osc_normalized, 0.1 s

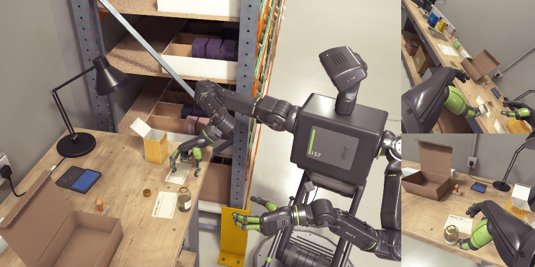R 413 -421 141, 48 9 -87, 27 -96 4, 67, tips 15 6 125, 23 88 126, 6 88 125, -10 40 65, -21 39 59. L 500 -149 180, -17 -96 -21, -99 17 1, 78, tips 15 0 125, 24 -93 126, 6 -93 125, -10 -40 66, -21 -39 60. Camera 1252 143 1045, -69 -41 -59, -51 86 -1

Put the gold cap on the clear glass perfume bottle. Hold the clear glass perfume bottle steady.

[0.033, -0.111, -0.016, -0.034, 0.067, 0.065, -0.39, 0.000, 0.000, 0.000, 0.000, 0.000, 0.000, 0.000, 0.000, 0.000, 0.000, 0.000, 0.000, 0.000, 0.000, 0.000, -0.007, -0.080, -0.052, 0.029, -0.007, -0.007, -0.62, 0.000, 0.000, 0.000, 0.000, 0.000, 0.000, 0.000, 0.000, 0.000, 0.000, 0.000, 0.000, 0.000, 0.000, 0.000]
